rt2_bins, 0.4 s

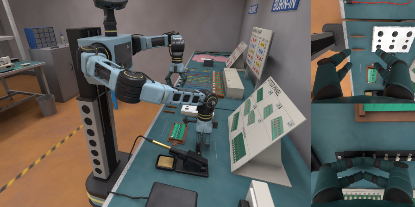R 573 -205 14, 5 0 -100, 0 100 0, 0, tips 19 -7 108, 19 7 108, -19 6 108, -19 -6 108. L 387 98 168, 0 0 -100, 100 0 0, 54, tips 19 35 131, 19 -35 131, -19 -35 131, -19 35 131. Base. Camera 551 -860 523, -26 86 -44, 96 29 -1

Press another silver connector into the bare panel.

0 71 138 137 128 127 128 255 128 128 128 128 128 128 128 128 128 128 128 128 128 128 128 128 128 128 131 128 128 128 128 128 128 128 128 128 128 128 128 128 128 128
